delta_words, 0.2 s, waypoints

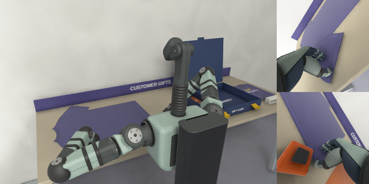R 139 799 1241, -1 100 0, -70 -1 72, 40, tips 13 13 104, 18 66 106, 3 65 105, -10 66 102. L -256 797 940, 0 100 0, 42 0 -91, 40, tips 12 -13 104, 18 -66 105, 4 -66 105, -10 -67 102. Base. Camera 813, 0 40 92, 100 1 0

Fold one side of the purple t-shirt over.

R down 3 tipaway 0 open 1t500499501i500500500m500500500r500500500 L right 1 down 3 open 1t500501500i500500500m500500500r500501500 B500500500
